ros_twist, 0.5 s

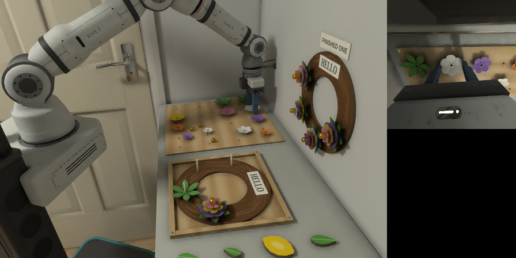R 510 -508 21, 0 -1 -100, -88 -48 0, 52. Base. Camera -473 -663 499, 81 33 -50, 33 -94 -8

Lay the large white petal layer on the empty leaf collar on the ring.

twist: {linear: {x: -0.063, y: 0.009, z: 0.108}, angular: {x: 0.00, y: 0.00, z: -0.02}}
gripper: {position: 0.051}
cmd_vel: {linear: {x: 0.000, y: 0.000}, angular: {z: 0.000}}
